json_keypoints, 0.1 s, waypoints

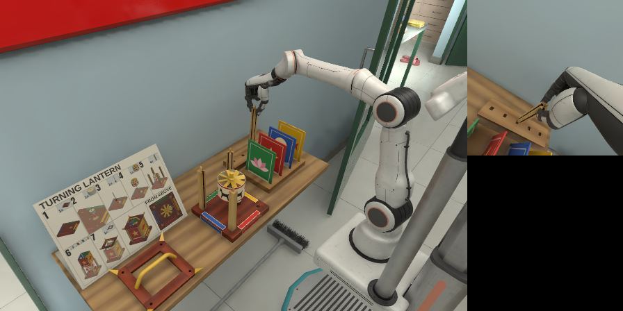R 713 -10 245, 6 0 -100, 99 8 6, 5, tips 21 46 176, 23 81 178, 10 63 90, -14 60 80, -31 60 72. Base. Camera -145 899 948, 58 -54 -61, -66 -75 3
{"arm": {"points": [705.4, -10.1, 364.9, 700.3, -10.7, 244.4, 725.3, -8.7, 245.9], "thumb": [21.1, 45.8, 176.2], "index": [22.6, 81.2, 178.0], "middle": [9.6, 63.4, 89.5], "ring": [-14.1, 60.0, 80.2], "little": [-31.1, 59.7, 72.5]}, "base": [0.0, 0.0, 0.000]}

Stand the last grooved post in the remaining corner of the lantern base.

{"arm": {"points": [705.9, -10.5, 364.4, 702.8, -10.4, 244.0, 722.7, -8.7, 245.1], "thumb": [22.3, 59.5, 172.7], "index": [24.5, 67.5, 173.1], "middle": [9.5, 63.6, 88.5], "ring": [-14.3, 61.0, 79.7], "little": [-30.1, 59.1, 72.6]}, "base": [-0.4, -0.8, 0.000]}
